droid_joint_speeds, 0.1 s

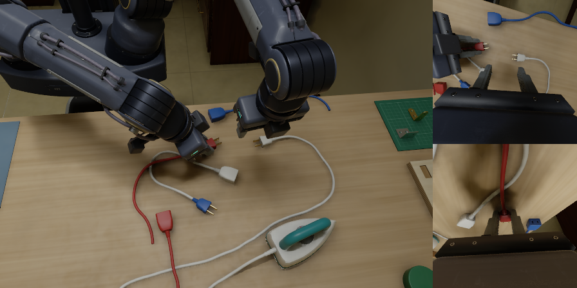R joints -38 76 18 41 -7 66 -62, 464 312 798, -16 45 -88, -94 -33 0, 23. L joints 21 35 13 55 -28 101 -1, 494 407 898, -25 -4 -97, -16 99 0, 52. Torso joints 346. Camera 816 260 1400, -50 11 -86, 13 99 5

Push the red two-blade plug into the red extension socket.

[-0.02, -0.09, 0.01, -0.03, 0.01, 0.11, 0.03, 1.00, 0.00, 0.00, 0.00, 0.00, 0.00, 0.00, 0.00, 0.53, 0.000]
